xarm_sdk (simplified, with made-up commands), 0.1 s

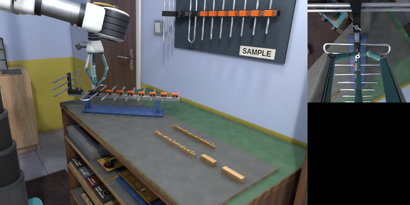R 460 1 152, -1 0 -100, 96 27 -1, 8, tips 0 -12 199, 7 3 199, -11 5 199. Base. Camera -57 -1120 453, 58 75 -32, 79 -61 2
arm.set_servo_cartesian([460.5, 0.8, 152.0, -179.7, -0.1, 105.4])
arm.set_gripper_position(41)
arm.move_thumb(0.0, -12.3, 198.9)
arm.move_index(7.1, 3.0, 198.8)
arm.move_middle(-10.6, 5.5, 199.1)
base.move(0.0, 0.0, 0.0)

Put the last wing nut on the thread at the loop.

arm.set_servo_cartesian([458.7, 2.5, 149.5, -179.8, 0.3, 105.4])
arm.set_gripper_position(0)
arm.move_thumb(0.0, -3.6, 196.0)
arm.move_index(2.6, -1.5, 196.7)
arm.move_middle(-1.1, -3.8, 194.4)
